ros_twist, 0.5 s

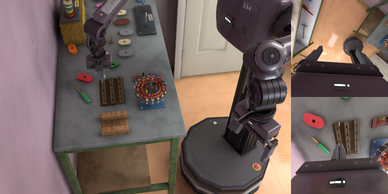R 555 -366 100, 0 0 -100, -87 48 0, 1. L 459 407 468, 0 0 -100, 0 -100 0, 110. Base. Camera 952 705 1269, -33 -56 -76, -85 53 -3

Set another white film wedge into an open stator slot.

right_twist: {linear: {x: -0.073, y: 0.160, z: 0.053}, angular: {x: 0.00, y: 0.00, z: 0.73}}
right_gripper: {position: 0.000}
left_twist: {linear: {x: 0.000, y: 0.000, z: 0.000}, angular: {x: 0.00, y: 0.00, z: 0.00}}
left_gripper: {position: 0.110}
cmd_vel: {linear: {x: 0.000, y: 0.000}, angular: {z: 0.000}}
